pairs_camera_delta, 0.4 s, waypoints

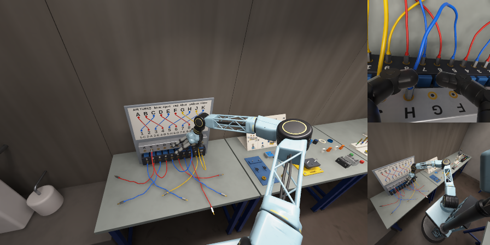R 44 197 1073, -26 76 59, -91 1 -42, 24, tips 0 -27 159, 30 123 159, 0 20 160, -30 125 157. Base. Head -9 36. Camera 1003, 0 -81 -58

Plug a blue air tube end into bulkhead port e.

position x=-90 y=+36 z=-69 rotation rx=+0.5 ry=-19.7 rz=-20.0 grip=-5 thumb thumb_x=+0 thumb_y=+4 thumb_z=-1 index index_x=+0 index_y=+3 index_z=-2 middle middle_x=+0 middle_y=+0 middle_z=+0 ring ring_x=+0 ring_y=+0 ring_z=+0 | base forward=+0 left=+0 turn_left=+0.0 | head pan=-0.1 tilt=+0.1
